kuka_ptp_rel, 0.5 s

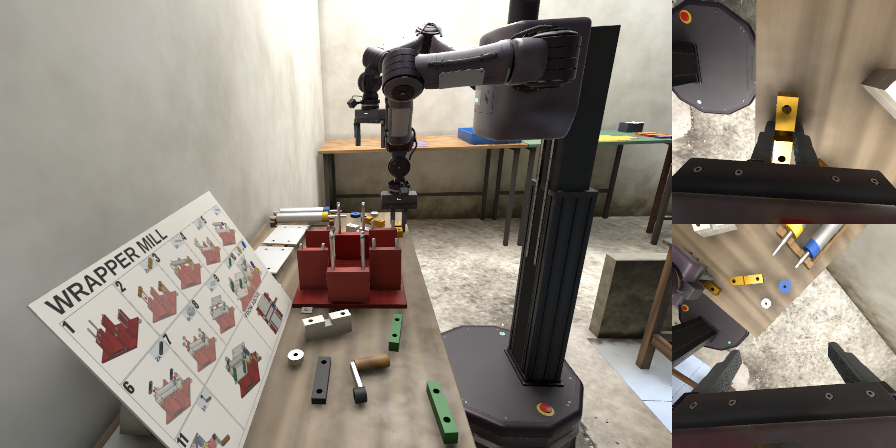R joints 135 51 -136 115 -72 21 96, 441 -270 261, 0 0 -100, 76 -65 0, 110. L joints 90 -5 -127 92 -53 -2 96, 357 -46 14, 0 0 -100, 100 -1 0, 22. Torso joints 745. Base. Camera 458 1080 440, 9 -94 -34, -100 -8 -4

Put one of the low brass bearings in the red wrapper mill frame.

R: PTP_REL {A1 -13.54, A2 -4.55, A3 6.59, A4 -0.17, A5 3.98, A6 -7.59, A7 7.28}
R: GRIP(105.0)
L: PTP_REL {A1 8.11, A2 5.44, A3 1.90, A4 7.47, A5 -1.24, A6 3.84, A7 -7.97}
L: GRIP(9.0)
